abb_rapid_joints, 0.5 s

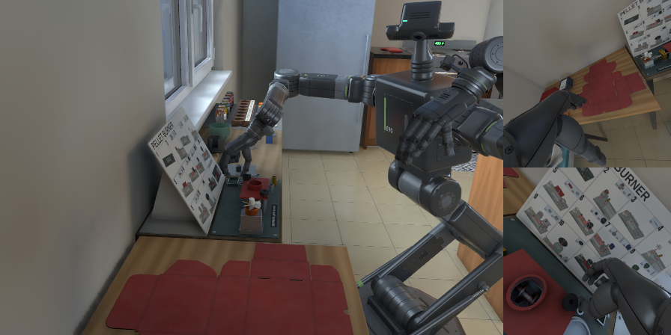R joints 98 41 -100 104 51 -71 80, 570 -168 79, 0 0 -100, 99 -14 0, 32, tips 16 28 124, 24 74 125, 7 74 125, -10 40 66, -21 39 60. L joints -42 84 99 121 96 -101 25, 328 428 334, 0 0 -100, -100 0 0, 96, tips 15 12 123, 21 -106 124, 4 -106 125, -13 -107 122, -28 -104 102. Torso joints 201. Base. Camera 921 1155 630, -27 -89 -36, -96 28 2
T_ROB_R: MoveAbsJ [98.4,41.3,-99.5,103.9,51.3,-71.4,79.9], vmax, fine, tool0;
T_ROB_R: g_MoveTo 31.5;
T_ROB_R: Set_thumb [16.1,27.6,123.6];
T_ROB_R: Set_index [23.8,73.9,125.0];
T_ROB_R: Set_middle [6.7,74.3,125.0];
T_ROB_R: Set_ring [-9.9,40.1,65.9];
T_ROB_R: Set_little [-21.1,38.7,59.6];
T_ROB_L: MoveAbsJ [-41.7,84.0,98.8,120.7,96.1,-100.7,25.3], vmax, fine, tool0;
T_ROB_L: g_MoveTo 96.0;
T_ROB_L: Set_thumb [15.0,12.0,123.1];
T_ROB_L: Set_index [21.1,-105.6,124.2];
T_ROB_L: Set_middle [4.0,-106.2,125.3];
T_ROB_L: Set_ring [-12.6,-106.9,121.5];
T_ROB_L: Set_little [-28.2,-104.4,102.2];
Set_torso [200.7];
Set_base [0.0,0.0,0.0];

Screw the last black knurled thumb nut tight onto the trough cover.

T_ROB_R: MoveAbsJ [98.1,42.6,-99.3,109.7,51.1,-68.8,75.4], vmax, fine, tool0;
T_ROB_R: g_MoveTo 41.1;
T_ROB_R: Set_thumb [15.0,18.4,124.4];
T_ROB_R: Set_middle [6.7,73.7,125.0];
T_ROB_R: Set_ring [-9.9,40.1,66.0];
T_ROB_R: Set_little [-20.9,38.9,59.7];
T_ROB_L: MoveAbsJ [-41.8,84.0,98.8,120.7,96.0,-100.6,25.2], vmax, fine, tool0;
